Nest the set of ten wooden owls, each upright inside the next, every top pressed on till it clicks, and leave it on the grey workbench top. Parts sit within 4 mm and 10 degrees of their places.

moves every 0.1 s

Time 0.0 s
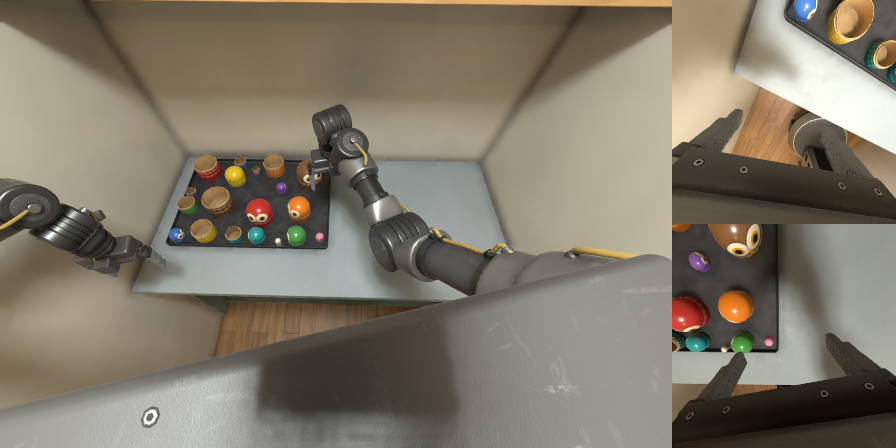C559 R498656375500600500598500522110e532618308 L370664310500600500598500522110e351570259 E487560

R500501500 L500501500
B503500495
B510500483
B520499466
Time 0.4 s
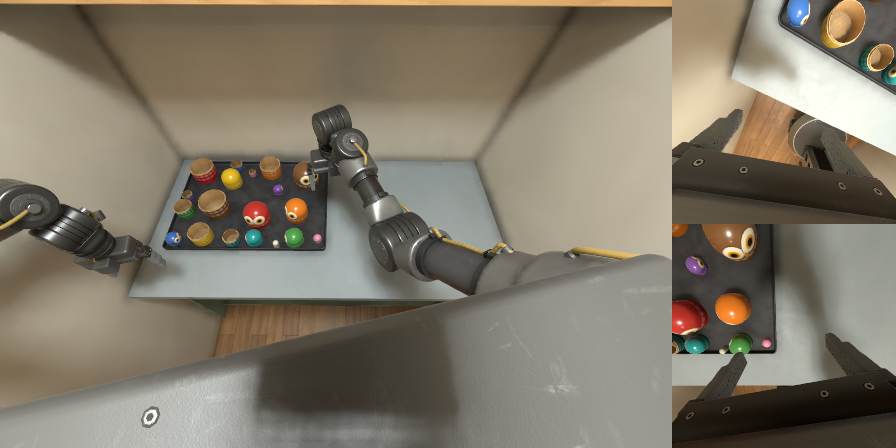C559 R498656376500600500598500522110e532618309 L370664311500600501598500522110e351570258 E487560

R502503503 L502502504 B529499450
L503502507 B536498440
R503504504 B540498432
B541497429
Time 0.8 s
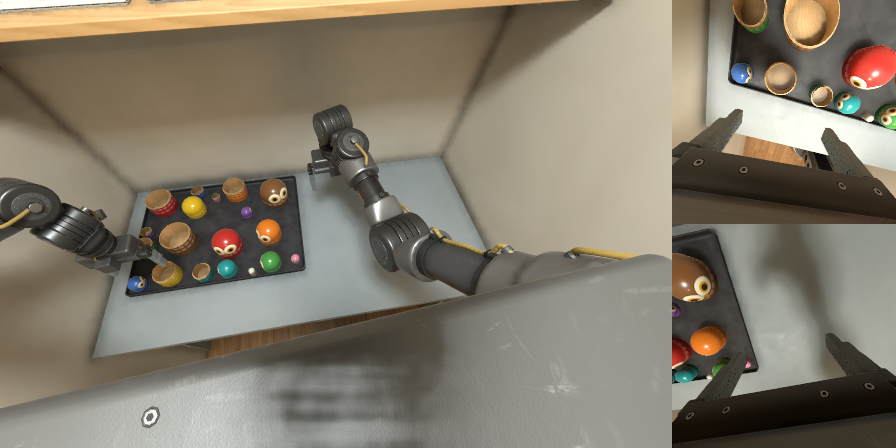C560 R498657375500600500598500522110e531618306 L371664310500600500598500522110e351570253 E487560

R502500499 B539497433
B535498441
B528499454
B520499467
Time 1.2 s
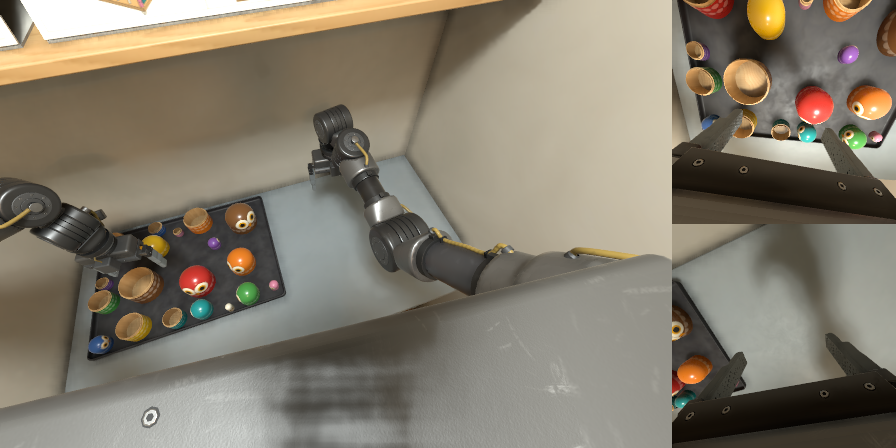C560 R498657375500600500598500522110e531618306 L370664310500600500598500522110e350570256 E487560

R498499497 L499500497 B509499483
L499500496
R498498496 L499499494
L499500496
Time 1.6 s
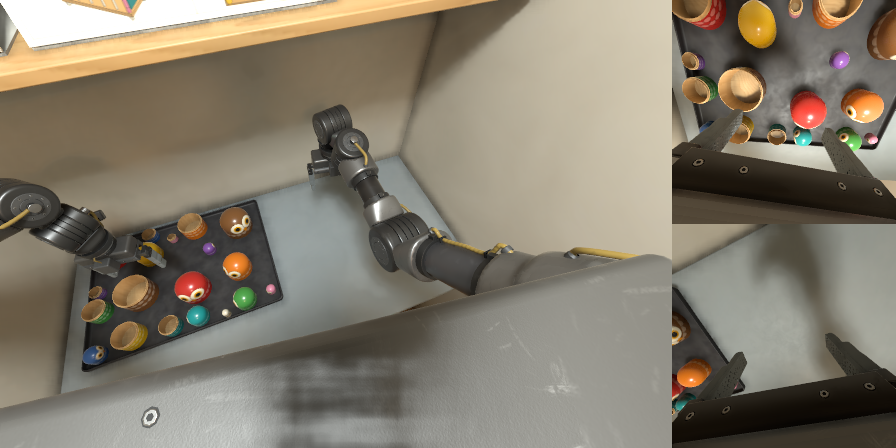C559 R498656376500600500598500522110e532619309 L370664311500600500598500522110e351570260 E487560

hold
hold
hold
hold
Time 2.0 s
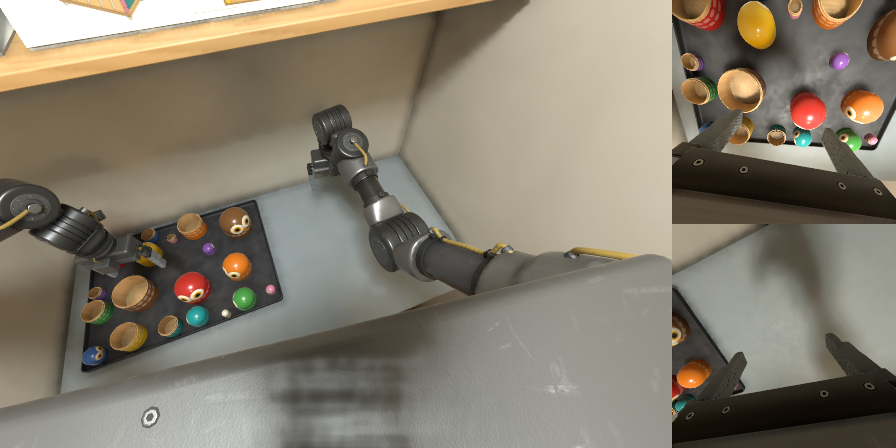C560 R497656375500600500598500522110e532618307 L370664310500600500598500522110e351570258 E487560

hold
hold
hold
L503492494500503500500 B500500500
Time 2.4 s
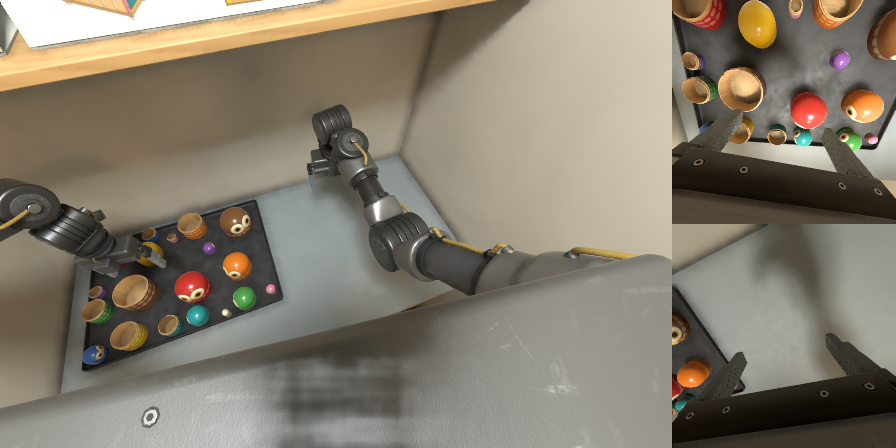C559 R498656375500600500598500522110e532618308 L370664310500600500598500522110e351570259 E487560

L506481486500507500500
L508469477500511500500e489479483
L510462472500514500500e488469482
L511458469500515500500e489461483
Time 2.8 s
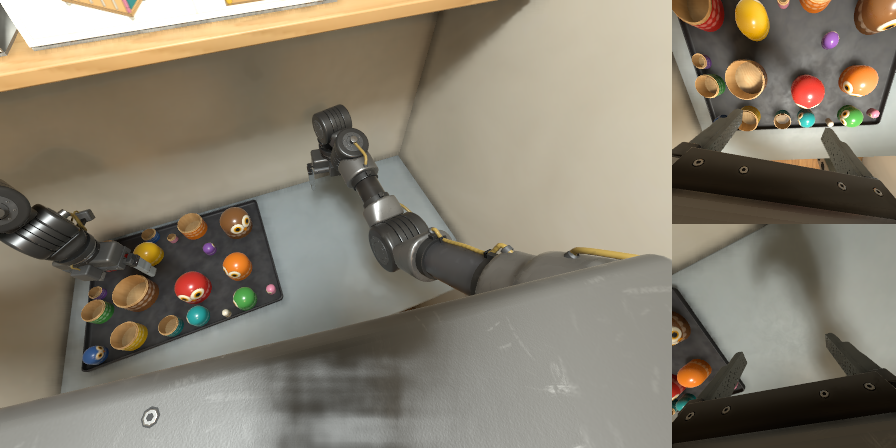C559 R498656375500600500598500522110e532618308 L373651301500600501600500506110e347562253 E487560

L512458470500514500500e491462483
L512459470499514500500e492462482
Re500499500 L512459469499513500500e495463481
L512459469499513500500e496464481
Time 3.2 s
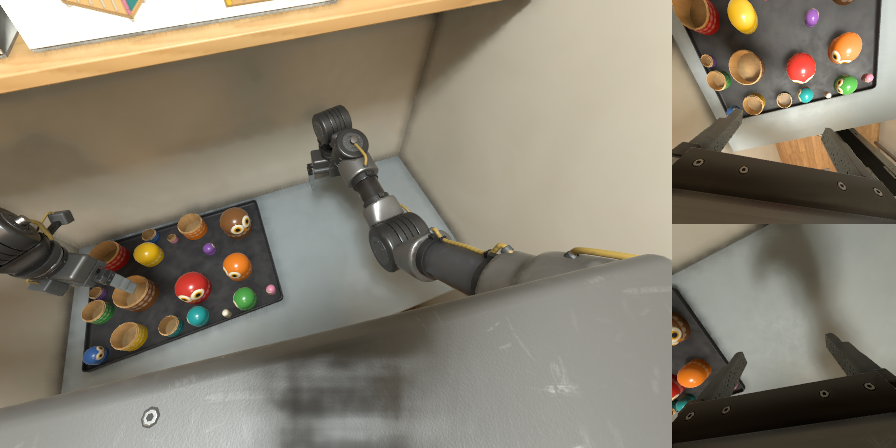C559 R498657375500600500598500522110e532618308 L378634289499600501599501488110e344547245 E487560

L511461470499512499500e498470480
L509467475499510499500e499477482
L507474480499507500500e498482484
L504486489499504500500e500490493
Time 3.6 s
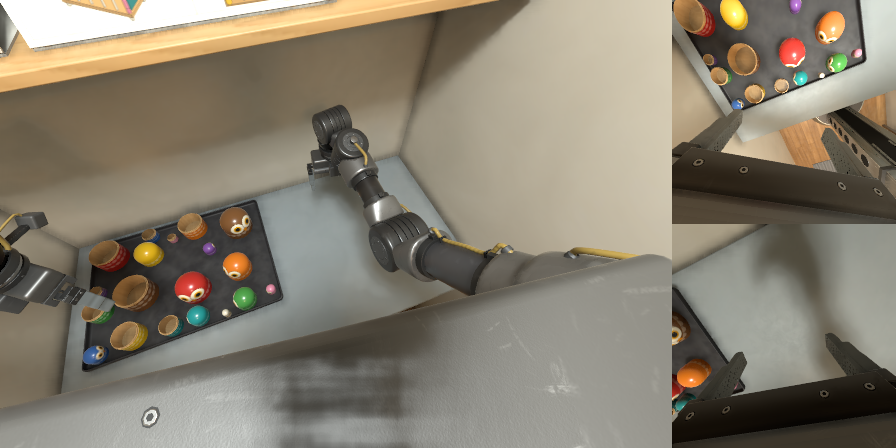C559 R498656375500600500598500522110e532618308 L381622280499600501597501475110e343537238 E487560

L502495496
hold
hold
hold
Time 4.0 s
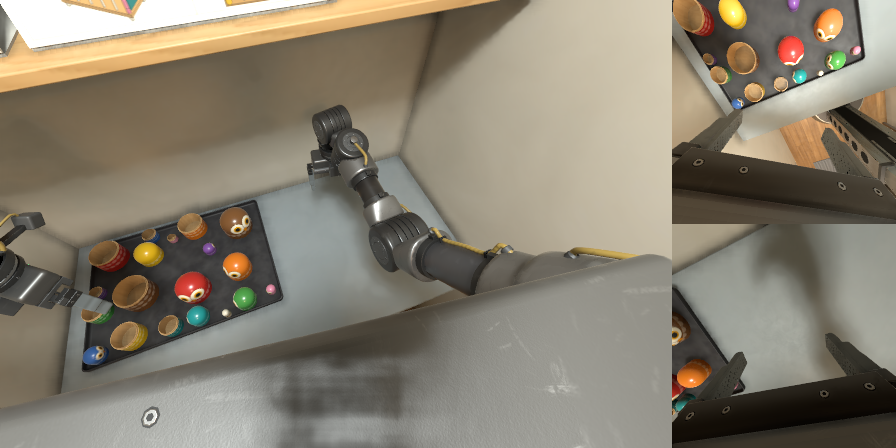C559 R498656375500600500598500522110e532618308 L382621279500600500597500475110e343537237 E487560

hold
hold
L501501500
hold
hold
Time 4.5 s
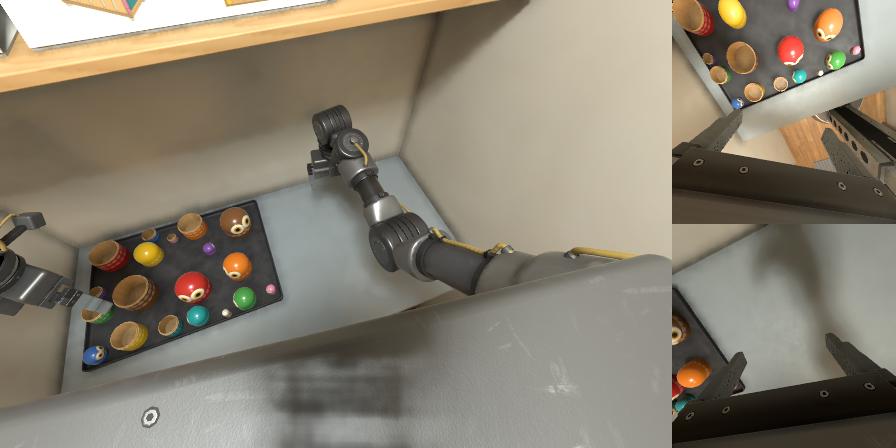C559 R498656375500600500598500522110e532618308 L382621279500600500597500475110e343537237 E487560

hold
R500502500 L501502500
R500508500e500508500 L501508500e500506500
R500515500e500516500 L500515500e500514500
R501523500e500523500 L500523500e500522499
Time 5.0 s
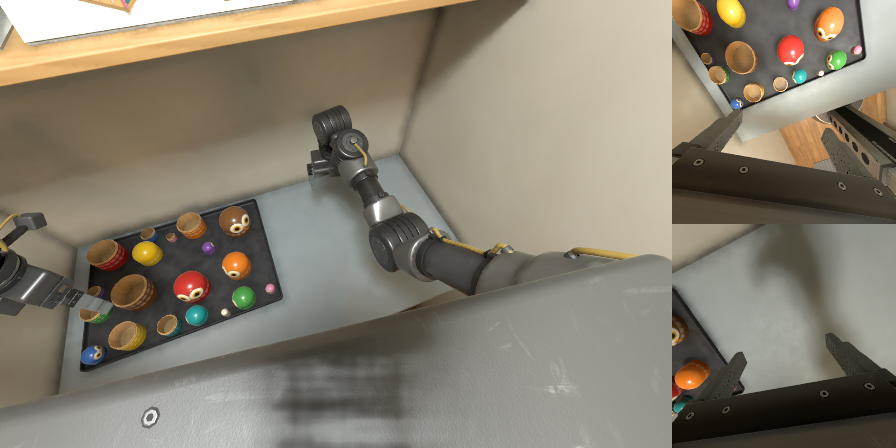C559 R497657375500600500598500522110e532618308 L382621279500600500597500475110e343536238 E487560

R500528500e500524499 L500528501e500525500
R500530500e501524499 L500530500e500526501
R500527500e501523500 L500527500e500524501
R501524500e500522500 L500523500e500523500
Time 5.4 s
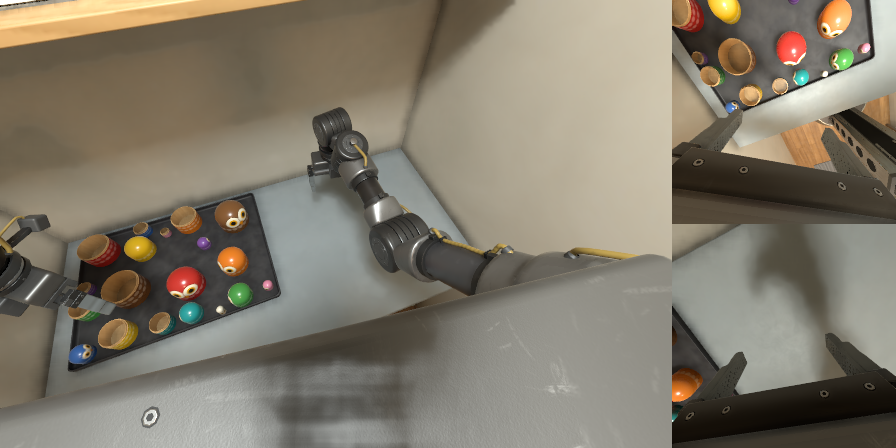C559 R498658375500600500598500522110e533619308 L382623279500600500597500475110e343537238 E487560

R500522500e500522500 L500521500e500522499
R500523499e500523500 L500523500e500522499
R500523500e500523500 L500523500e500522500
R500523500e500523500 L500523500e500523500
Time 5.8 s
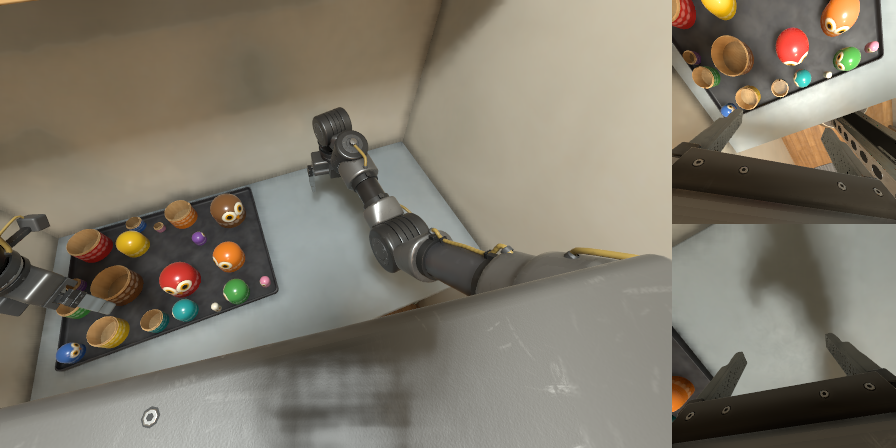C559 R498658375500600500598500522110e532619308 L382623279500600500597500475110e343537238 E487560

R500523500e500523500 L501523500e500523500
R500520500e500523500 L501521500e500522499
R501514500e499519501 L500514500e500517498
hold
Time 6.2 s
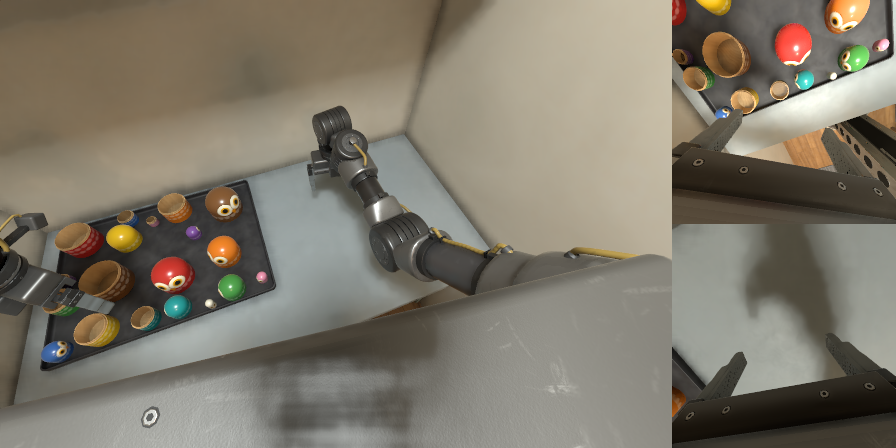C559 R498657375500600500598500522110e532618308 L382621279500600500597500475110e343536237 E487560

hold
hold
R500502499
hold
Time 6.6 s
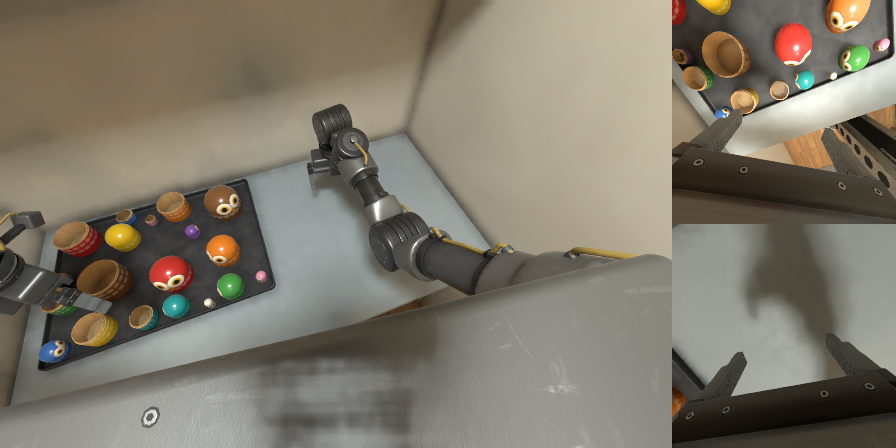C559 R498656375500600500598500522110e532618308 L382621279500600500597500475110e343536237 E487560

hold
B500500494
B500500481
L501501500 B500500463
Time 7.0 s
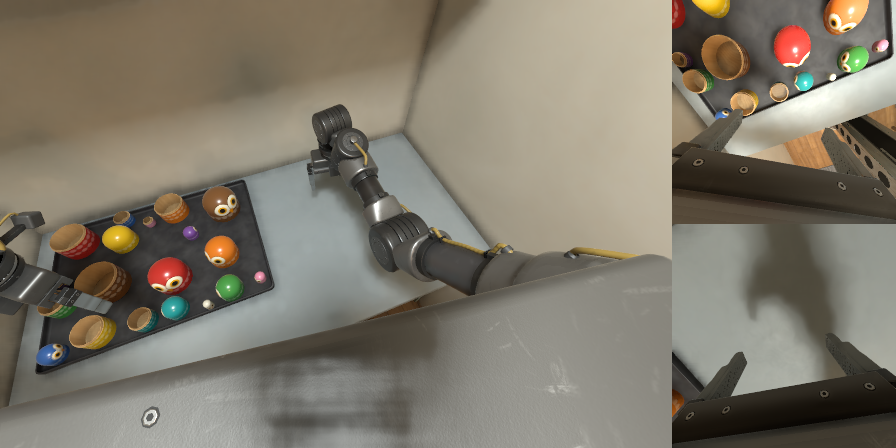C559 R498656375500600500598500522110e533618308 L382621280500600500597500475110e343536238 E487560

R503502501 L502501502 B500500447
B500500436
R503502501 L502501502 B501500431
B501500434
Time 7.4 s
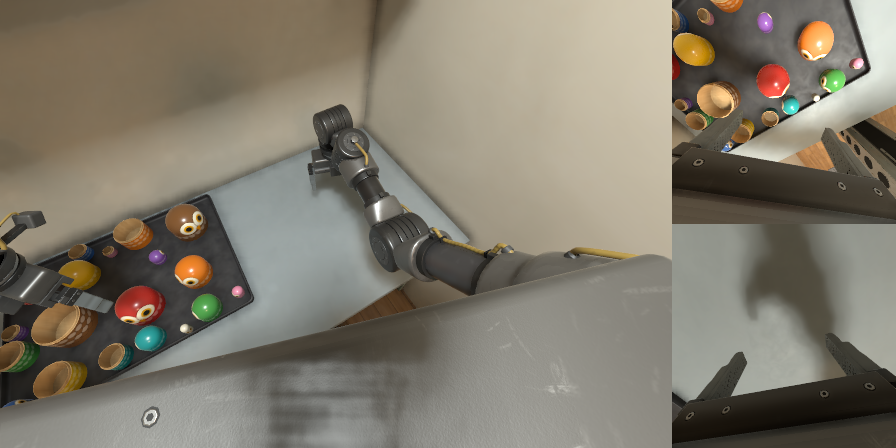C559 R498656375500600500598500522110e532619308 L382621280500600500597500475110e343536238 E487560

B500500440
B500500450
B500500464
R499501499 B500500482
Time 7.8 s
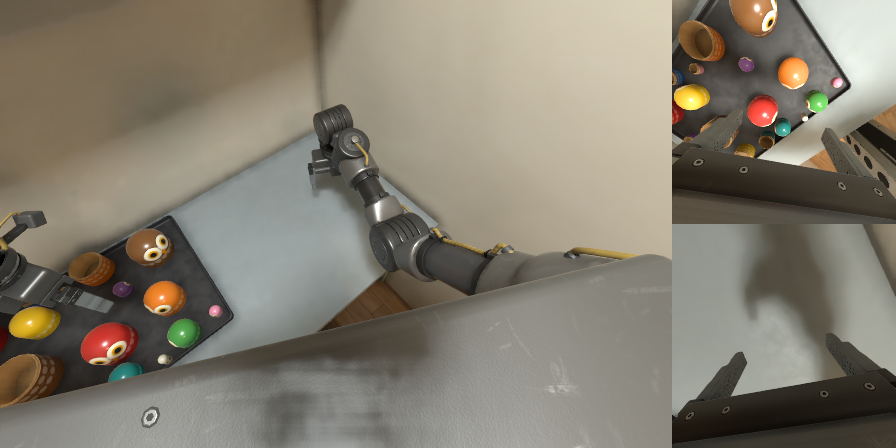C559 R498656375500600500598500522110e532619308 L382621280500600500597500475110e343536238 E487560

R498501500 L499501498
R497500499
hold
hold
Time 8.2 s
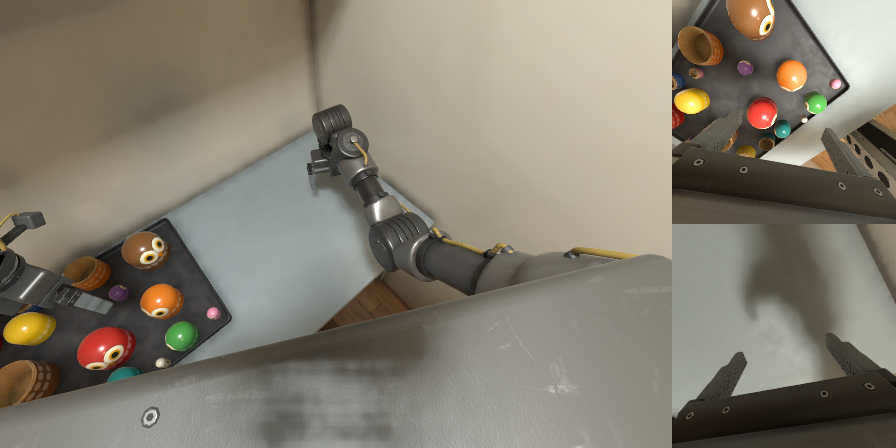C559 R498656375500600500598500522110e532618308 L382621279500600500597500475110e343536238 E487560

hold
hold
hold
hold
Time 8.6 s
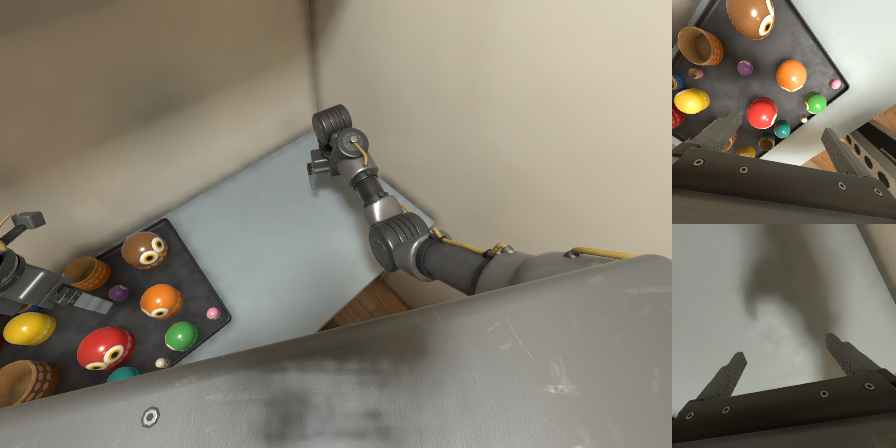C559 R497656375500600500598500522110e532618308 L382621279500600500597500475110e343536237 E487560

E504498
E523491
E554478
E589465
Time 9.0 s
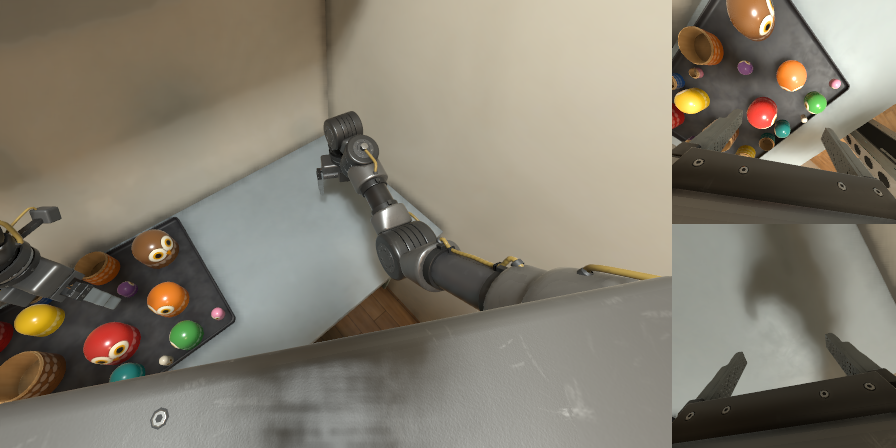C558 R509657374500600500599500514110e538619305 L386622288500600500594500467110e344537249 E492558

E613455
E621452
E610456
E581467
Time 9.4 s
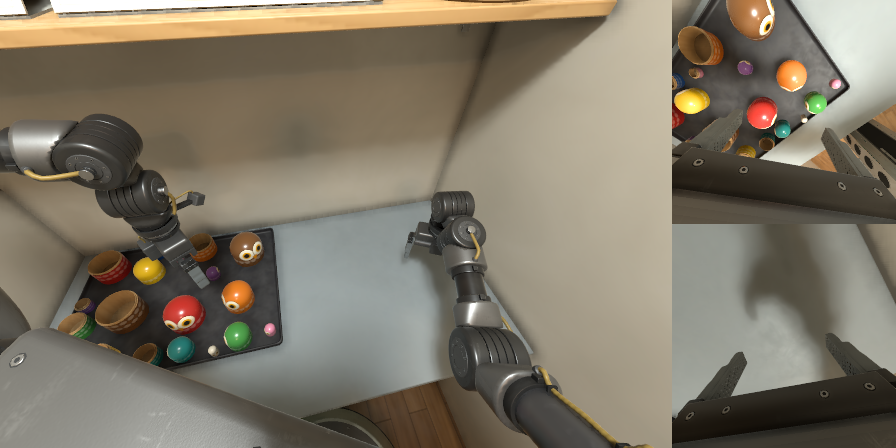C547 R574660352500600500594500467110e568623276 L425625332500600500569500427110e369540317 E519547

hold
hold
hold
hold
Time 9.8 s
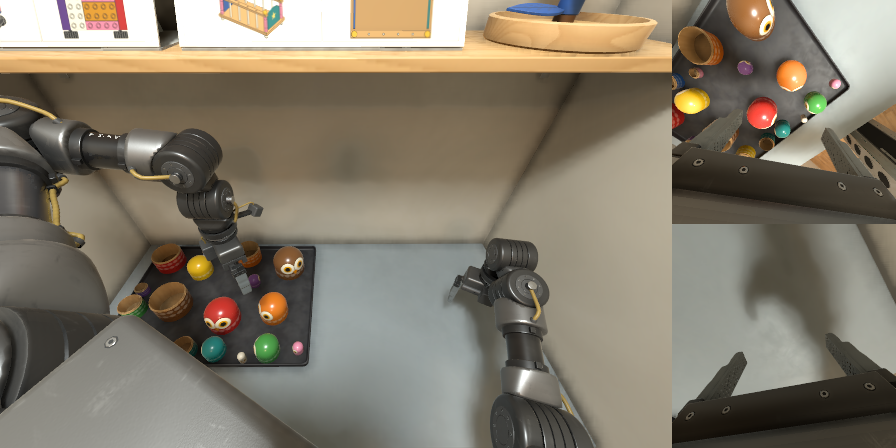C543 R592662338500600500588500453110e574624264 L442627341500600500556500417110e385542336 E528543

hold
hold
hold
L496513498
L492526495500501500460
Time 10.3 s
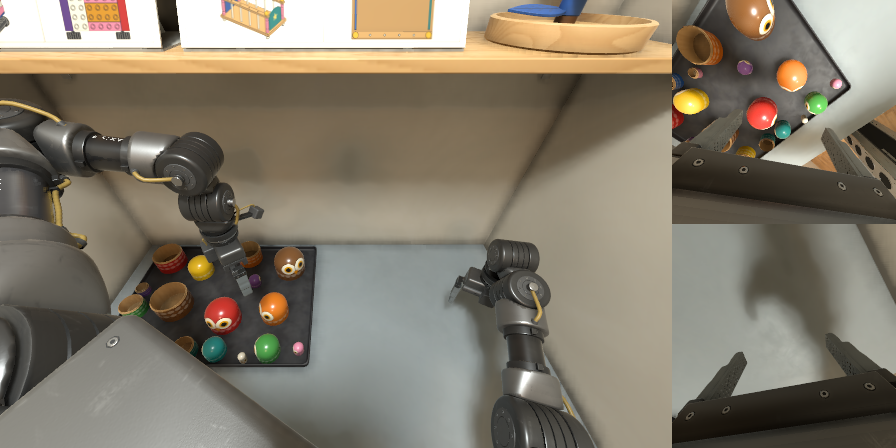C543 R593662337500600500588500452110e574624264 L442630341500600500556500417110e385543336 E529543

L486540491500501500460
L484546488500502500460
L487547479500503500500
L492544471500503500460
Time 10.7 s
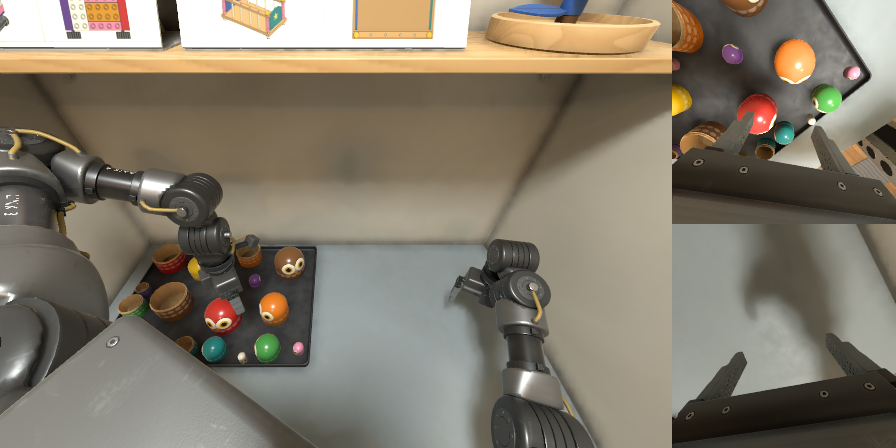C543 R593662337500600500588500452110e575624264 L437647335499600499553500415073e383551334 E529543

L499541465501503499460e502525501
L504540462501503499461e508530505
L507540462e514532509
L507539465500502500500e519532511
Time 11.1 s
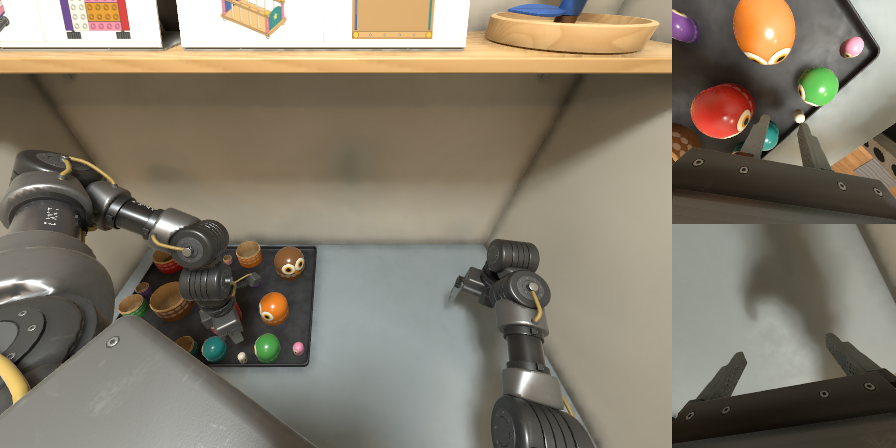C543 R593662337500600500588500452110e574624264 L438663320500600500551500414033e386563337 E529543

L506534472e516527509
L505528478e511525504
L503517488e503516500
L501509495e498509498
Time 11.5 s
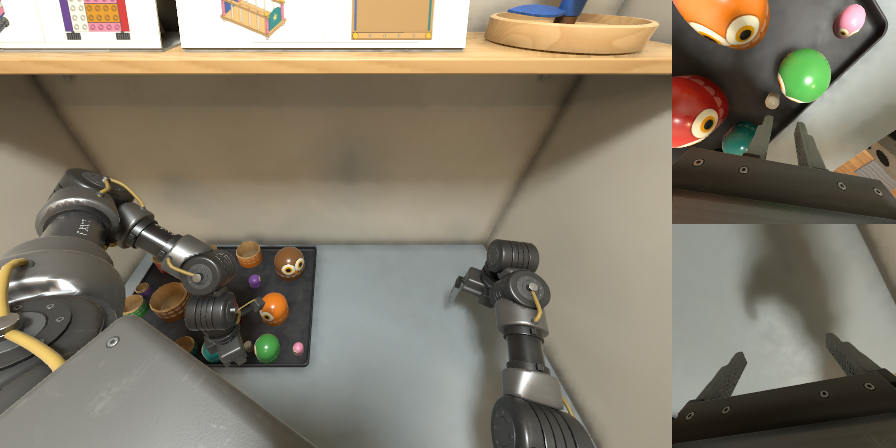C543 R593662337500600500588500452110e574624264 L439673313500600500550500413031e391573339 E529543

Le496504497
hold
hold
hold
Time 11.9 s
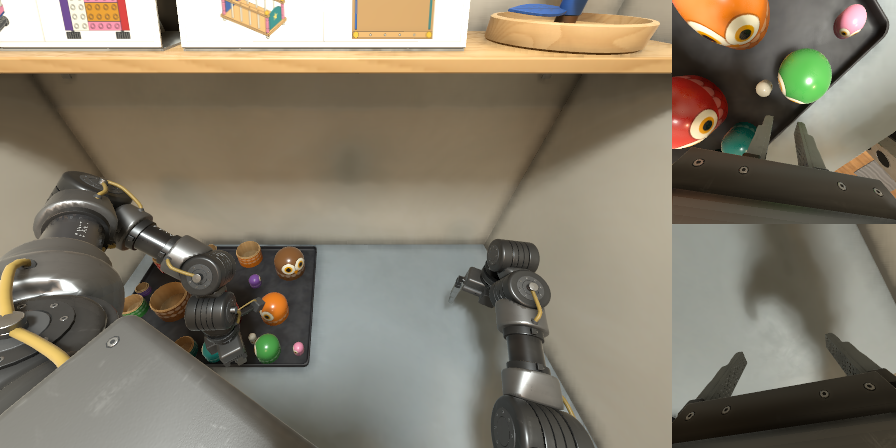C543 R593662337500600500588500452110e574624264 L439673313500600500550500413031e390574338 E529543

L501493503500503500500
L501487506500507500500
L503487510500512500500
L504492511500516500500
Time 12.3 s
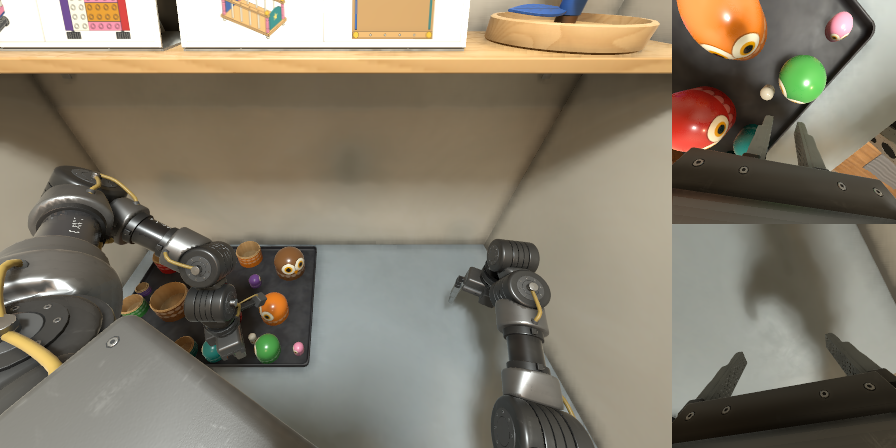C543 R593662337500600500588500452110e574624264 L440669316500600500539500408031e390571339 E529543

L504496512500518500500
L503498512500519500500
L503500512500519500500
L503502512500519500500
